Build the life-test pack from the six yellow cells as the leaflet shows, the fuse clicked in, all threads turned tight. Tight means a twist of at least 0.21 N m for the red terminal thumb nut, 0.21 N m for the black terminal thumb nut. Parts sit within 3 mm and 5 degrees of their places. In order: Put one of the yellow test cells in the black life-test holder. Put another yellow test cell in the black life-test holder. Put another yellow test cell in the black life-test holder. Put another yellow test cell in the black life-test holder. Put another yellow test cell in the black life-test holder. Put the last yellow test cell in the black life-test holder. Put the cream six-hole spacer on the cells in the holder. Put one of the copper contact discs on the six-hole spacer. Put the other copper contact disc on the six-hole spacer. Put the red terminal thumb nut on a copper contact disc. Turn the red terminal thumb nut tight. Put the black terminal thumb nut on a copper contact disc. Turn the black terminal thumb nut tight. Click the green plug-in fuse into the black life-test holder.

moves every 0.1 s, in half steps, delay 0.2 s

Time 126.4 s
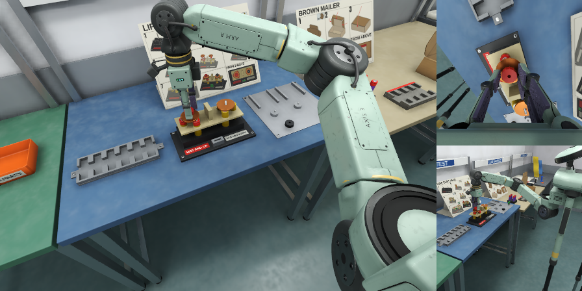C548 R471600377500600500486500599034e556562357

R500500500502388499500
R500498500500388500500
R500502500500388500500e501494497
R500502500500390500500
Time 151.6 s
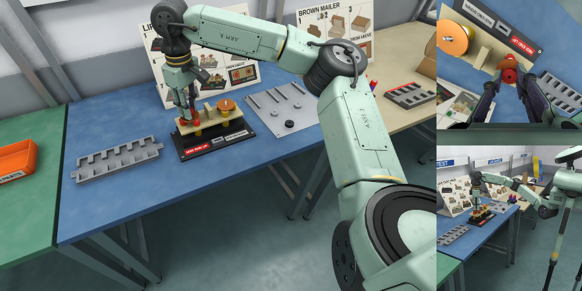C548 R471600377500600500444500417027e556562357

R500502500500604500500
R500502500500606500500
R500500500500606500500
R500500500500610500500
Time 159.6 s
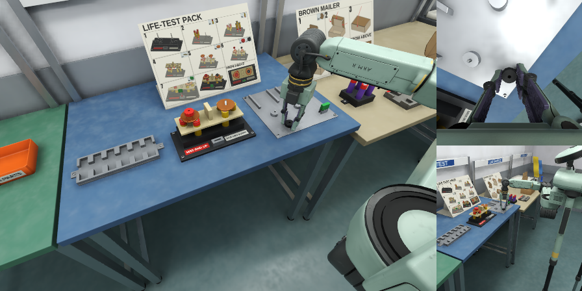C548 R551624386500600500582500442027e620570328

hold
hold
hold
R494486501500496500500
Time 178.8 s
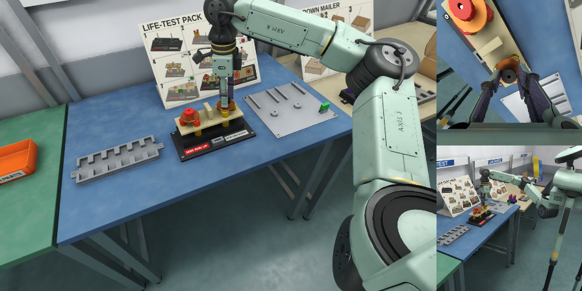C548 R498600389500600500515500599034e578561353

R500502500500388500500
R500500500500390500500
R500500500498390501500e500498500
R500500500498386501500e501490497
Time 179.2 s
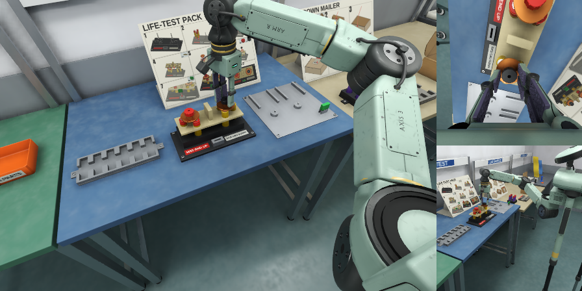C548 R498600389500600500428500570034e578561353

R500498500500386500500
R500500500500386500500e501496497
R500502500500386500500
R500498500500388500500e499508503
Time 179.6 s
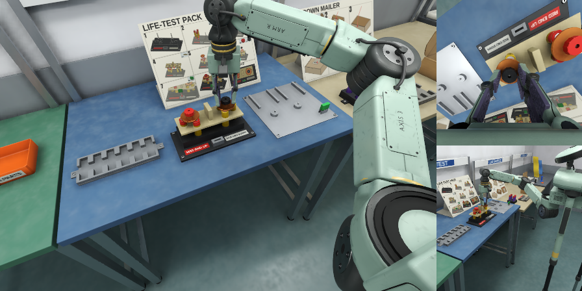C548 R498600389500600500400500505034e578562353

R500500500500396500500
R500502500500436500500
R500500500500474500500
R500498500500496500500
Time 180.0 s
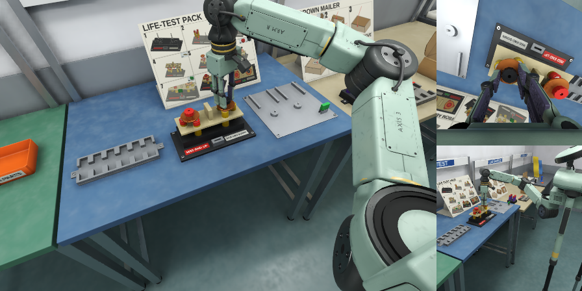C548 R498600389500600500435500424034e577563354

R500500500500502500486
hold
R500502500500500500500
hold
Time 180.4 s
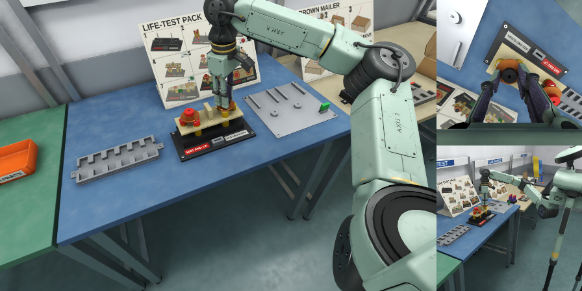C548 R498600389500600500444500417033e577564354

hold
hold
R500500500500500500490
hold
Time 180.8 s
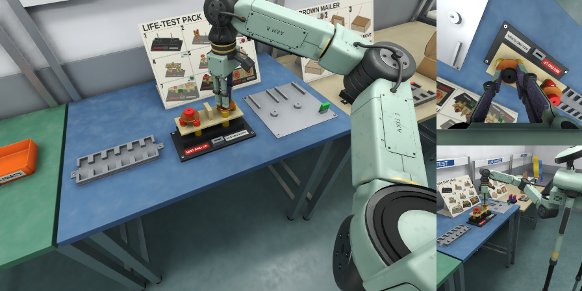C548 R498600389500600500444500417027e577564354

R500500500500508500500
R500500500500546500500
R500500500500588500500
R500500500500608500500
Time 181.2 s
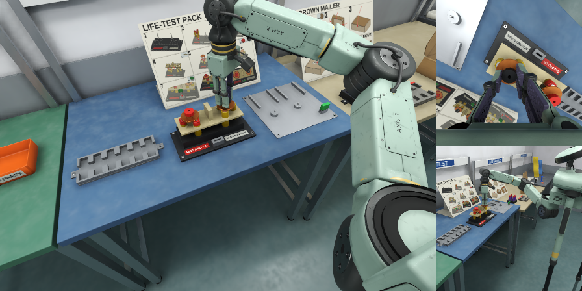C548 R498600389500600500444500417027e577564354

R500500500500612500500
R500500500500612500500
R501500502500614500500
R501500502500614500500
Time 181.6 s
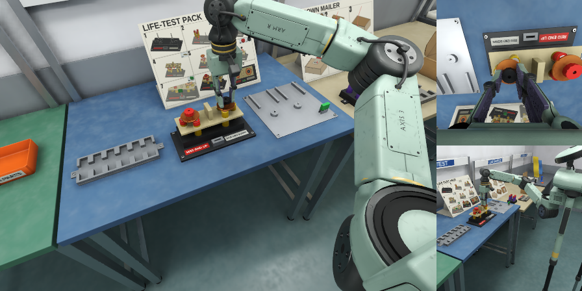C548 R498600389500600500406500467027e578560352

R501500502499614498500e497466486
R501500502499612498500
R501500502501612497500e498490496
R501500502501614497500
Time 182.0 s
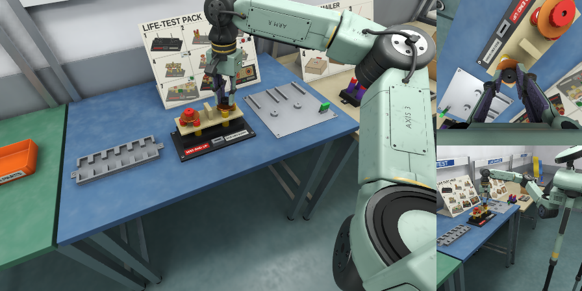C548 R498600389499600500418500557027e578554350

R501500502499614498500e498502501
R501500502499614498500e499506503
R501500502499612498500e498500501
R501500502499614498500e498500501
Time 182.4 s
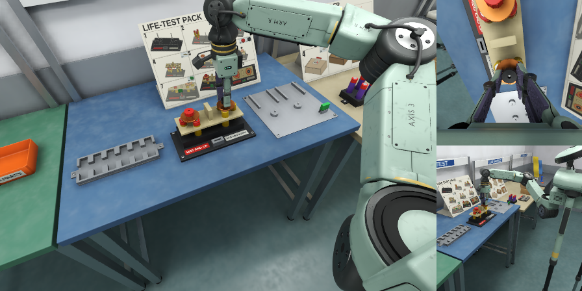C548 R498600389500600500488500599027e578552349

R501500502499610498500
R503500501500612500500e499506503
R503500501500614500500
R503500501499612498500e499504503
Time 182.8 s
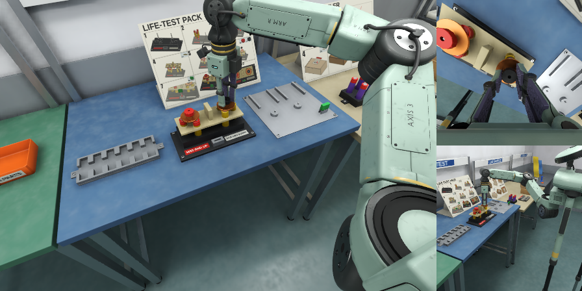C548 R498600389500600500565500576027e578551349

R502500499499614498500e500506504
R502500499499614498500e500500500
R502500499499612498500e498502501
R502500499499612498500
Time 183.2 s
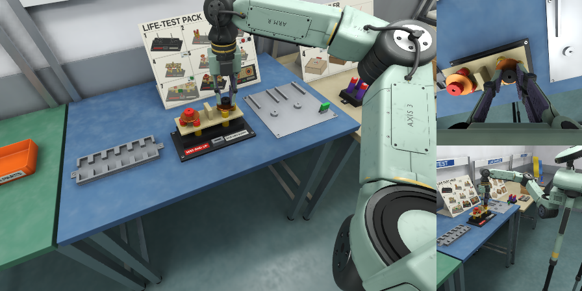C548 R498600389500600500600500502027e578553350

R500500500499614498500e497498499
R500500500499612498500e497504504
R500500500499614498500
R500498500499614498500
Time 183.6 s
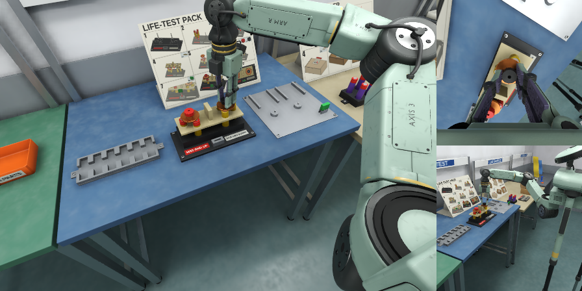C548 R498600389499600500569501428027e578552349

R500498500499604498500
R500498500499566498500
R500498500500524500500
hold
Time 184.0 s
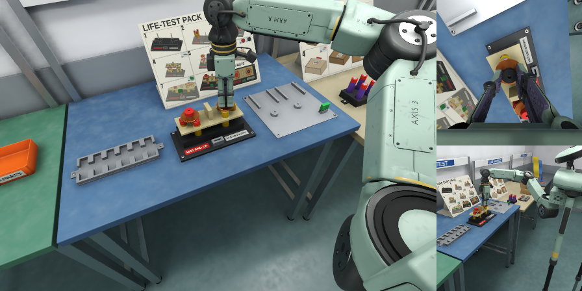C548 R498600389500600500494500400027e578547347

hold
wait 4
R498496501500500500510
R498496501500500500507
hold
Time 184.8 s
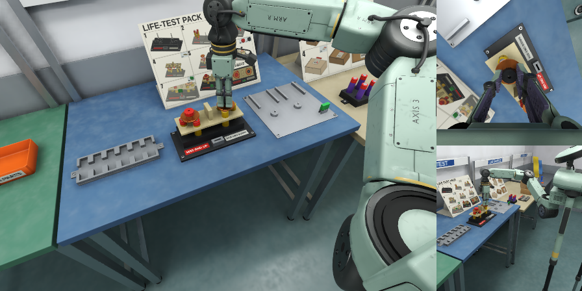C548 R498600389500600500484500401027e578546347

hold
R502502499498476501500
R502502499498432501500e504526512
R500500500500400500500
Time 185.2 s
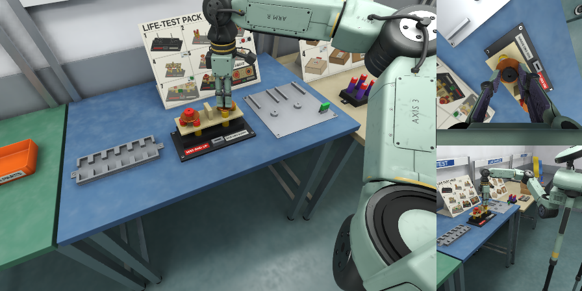C548 R498600389500600500484500401034e577546347

R498500501500390500500
R499500498500388500500
R500502500500388500500
R500502500500388500500
